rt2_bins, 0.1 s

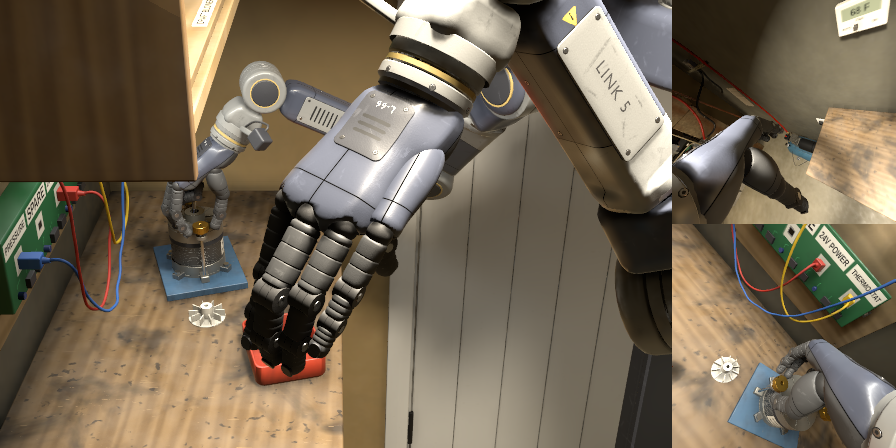R 451 -503 978, -1 0 -100, 98 -19 -1, 29, tips 14 24 124, 24 69 125, 6 69 126, -9 40 64, -21 38 58. L 626 279 1353, 4 -9 -100, -93 -36 -1, 96, tips 15 12 123, 21 -106 124, 4 -106 125, -13 -107 122, -28 -104 102. Base. Camera 851 721 1678, -40 -78 -48, -89 46 0

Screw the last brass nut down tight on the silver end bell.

0 127 128 128 129 128 170 190 128 131 128 128 125 128 128 124 128 128 128 129 128 129 129 128 128 128 128 128 128 0 128 128 128 128 128 128 128 128 128 128 128 128 128 128 128 128 128 128
